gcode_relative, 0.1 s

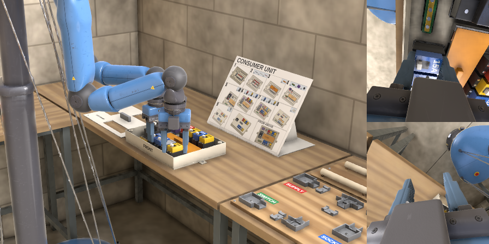R 337 -393 142, 0 0 -100, -94 35 0, 54. L 354 -80 58, 0 0 -100, 94 34 0, 43. Base. Camera -96 -1998 850, 26 90 -35, 96 -27 0

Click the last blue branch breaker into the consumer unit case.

T2 G91 G1 X0.0 Y0.0 Z0.0 A0.0 B0.0 C0.0 S53.9
